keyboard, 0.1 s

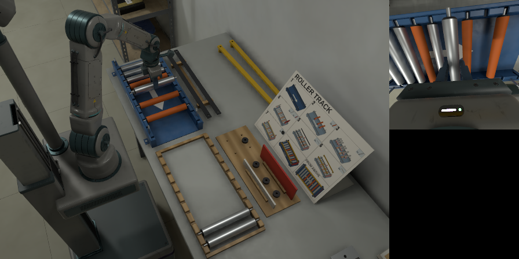R -182 1060 1075, 0 100 0, 43 0 -90, 27. Base. Camera 1967, 0 79 61, 100 0 0

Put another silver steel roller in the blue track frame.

> f12 x13
